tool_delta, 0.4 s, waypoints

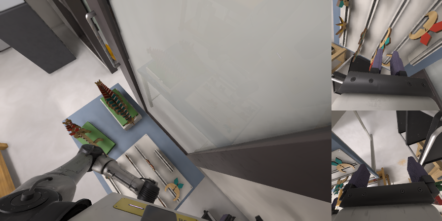R 317 736 -322, -14 95 -28, 60 -14 -79, 94. L -90 756 -155, -11 99 -10, 44 14 89, 22. Camera 920, 0 93 37, 100 0 0

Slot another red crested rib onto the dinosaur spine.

R500500500500500500500 L370458538505501540502
